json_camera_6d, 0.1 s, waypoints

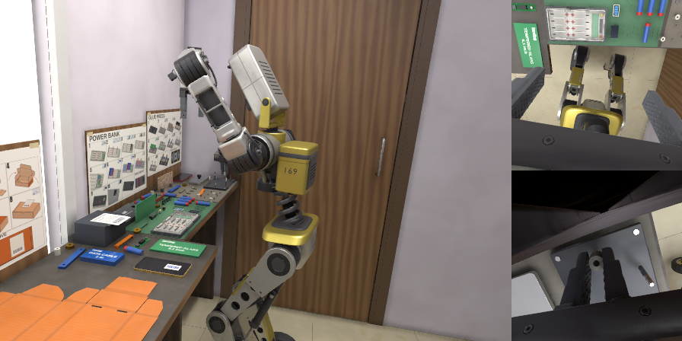R -180 10 1941, -1 91 41, 95 13 -27, 14. L -236 -211 1249, -7 97 23, 37 -19 91, 110. Base. Camera 515, 7 -97 -23
{"right": {"position": [-0.180, 0.010, 1.941], "rotation": [0.302, -0.387, 0.871, 0.953, 0.133, -0.271], "gripper": 0.014}, "left": {"position": [-0.236, -0.211, 1.249], "rotation": [-0.928, -0.148, 0.341, 0.365, -0.187, 0.912], "gripper": 0.110}, "base": [0.000, 0.000, 0.000]}

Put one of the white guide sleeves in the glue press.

{"right": {"position": [-0.181, 0.014, 1.942], "rotation": [0.302, -0.387, 0.871, 0.953, 0.133, -0.271], "gripper": 0.009}, "left": {"position": [-0.236, -0.211, 1.249], "rotation": [-0.928, -0.148, 0.341, 0.365, -0.187, 0.912], "gripper": 0.110}, "base": [0.000, 0.000, 0.000]}
